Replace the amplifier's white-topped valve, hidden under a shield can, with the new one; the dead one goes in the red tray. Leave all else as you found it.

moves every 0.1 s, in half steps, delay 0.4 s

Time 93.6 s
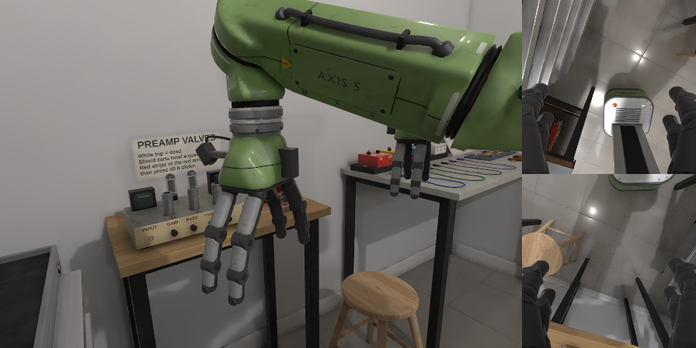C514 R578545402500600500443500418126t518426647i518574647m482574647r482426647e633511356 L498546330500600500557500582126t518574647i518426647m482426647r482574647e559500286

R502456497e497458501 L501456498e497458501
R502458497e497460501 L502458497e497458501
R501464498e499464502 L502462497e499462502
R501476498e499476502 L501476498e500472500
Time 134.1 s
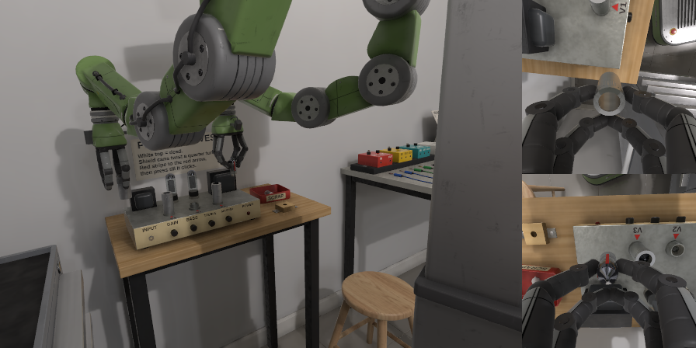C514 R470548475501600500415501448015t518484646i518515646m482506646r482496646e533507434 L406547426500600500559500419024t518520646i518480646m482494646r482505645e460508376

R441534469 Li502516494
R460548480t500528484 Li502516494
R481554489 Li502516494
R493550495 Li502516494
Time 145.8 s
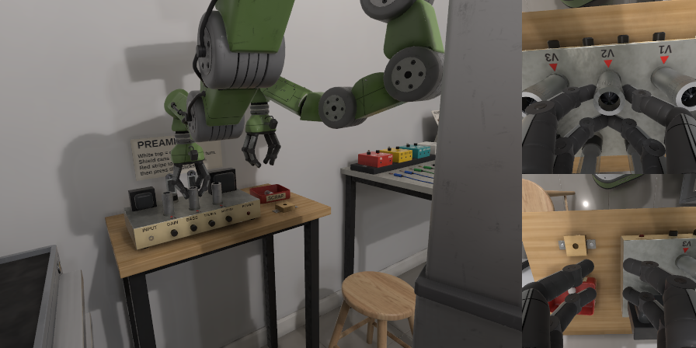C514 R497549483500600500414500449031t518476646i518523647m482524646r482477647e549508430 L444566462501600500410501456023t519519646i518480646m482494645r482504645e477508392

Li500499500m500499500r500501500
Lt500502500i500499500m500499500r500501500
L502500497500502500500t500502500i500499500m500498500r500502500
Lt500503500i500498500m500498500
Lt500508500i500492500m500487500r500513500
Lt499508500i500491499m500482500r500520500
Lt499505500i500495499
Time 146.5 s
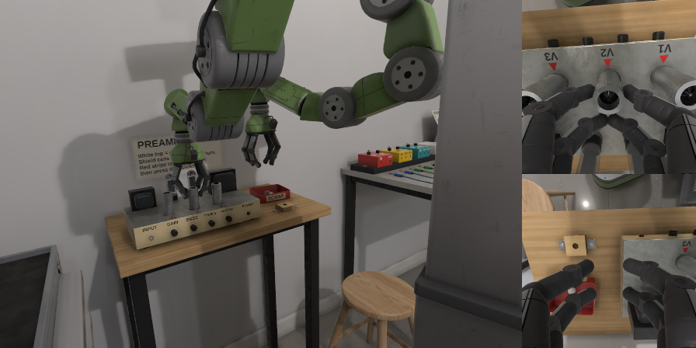C514 R497549483500600500414500449031t518476646i518523647m482524646r482477647e549508430 L443566462501600500410501457029t519522646i518477647m482492646r482507646e477507392

L499498497t499500500i500499500m500490500
Lt500498500i500502500
Lt500498500
L501492496r500501500
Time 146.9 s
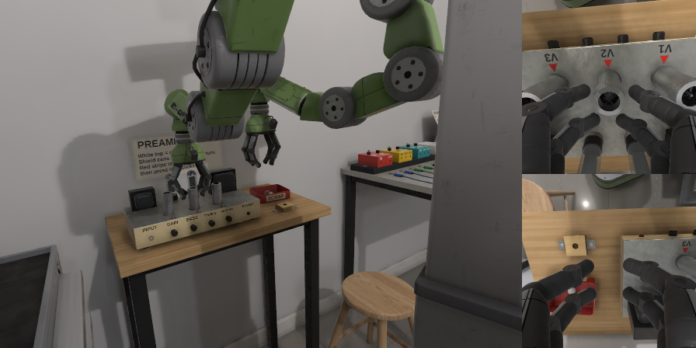C514 R497549483500600500414500449031t518476646i518523647m482524646r482477647e549508430 L444566462501600500410501457044t519530646i518470646m482477646r482523646e477508392

L502484497
L502468497
L502452494
L504436491500498500500
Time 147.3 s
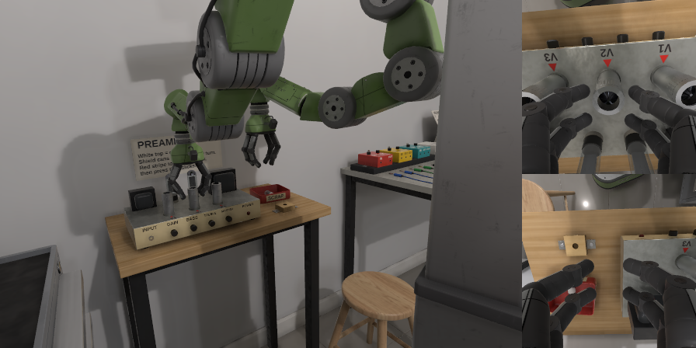C514 R497549483500600500414500449031t518476646i518523647m482524646r482477647e549508430 L443565462501600500410501457041t519528646i518471646m482472646r482527646e477508392

L510428482500494500500
L514424476500490500500
L517424473498488499500
L514434476498488499500
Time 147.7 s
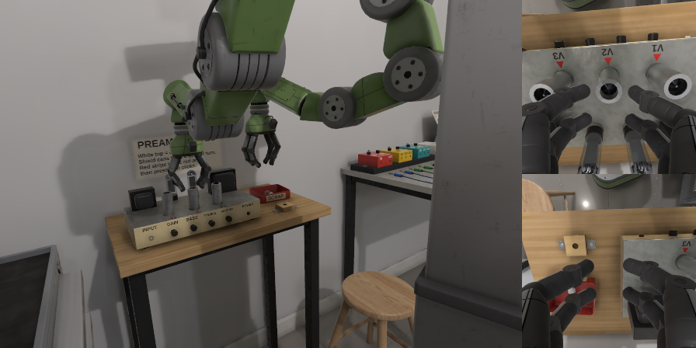C514 R497549483500600500414500449031t518476646i518523647m482524646r482477647e549508430 L444556462500600501410501456040t519528646i518472646m482472646r482528646e477506392

L511452481
L507472486497496501500
hold
L501496496
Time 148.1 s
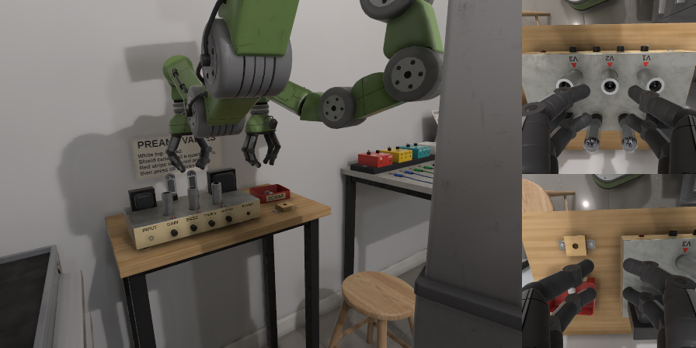C514 R497549483500600500414500449031t518476646i518523647m482524646r482477647e549508430 L447541457500600501414501450040t519528646i518472646m482472646r482528646e478504391

hold
hold
hold
hold
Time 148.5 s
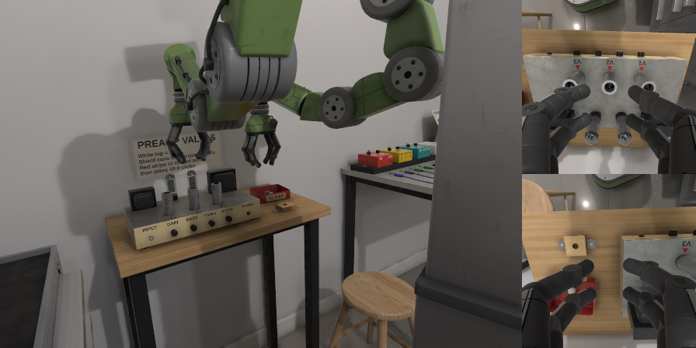C514 R497549483500600500414500449031t518476646i518523647m482524646r482477647e549508430 L447538456500600500414500448040t519528646i518472646m482472646r482528646e478502390

hold
hold
hold
hold
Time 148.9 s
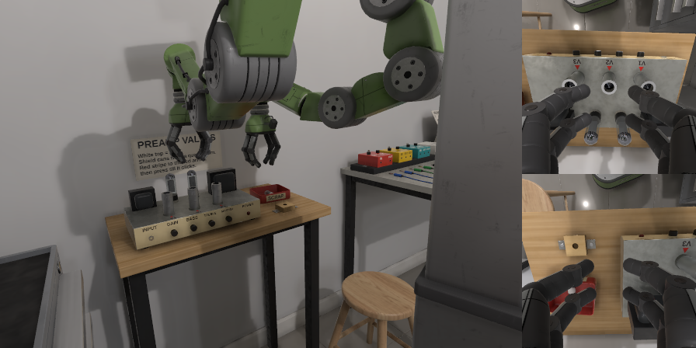C514 R497549483500600500414500449031t518476646i518523647m482524646r482477647e549508430 L447538456500600500415500448040t519528646i518472646m482472646r482528646e478502390

hold
hold
hold
hold
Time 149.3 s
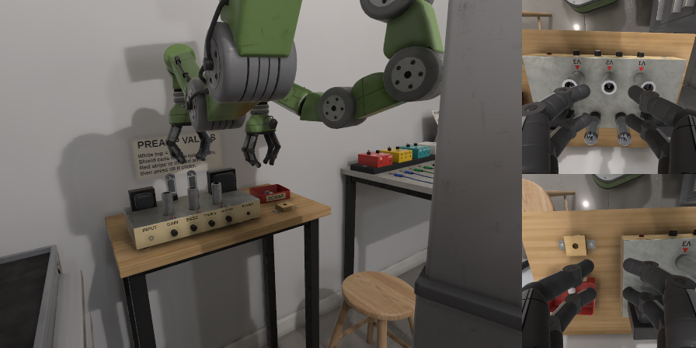C514 R497549483500600500414500449031t518476646i518523647m482524646r482477647e549508430 L447538456500600500415500448040t519528646i518472646m482472646r482528646e478502390

done
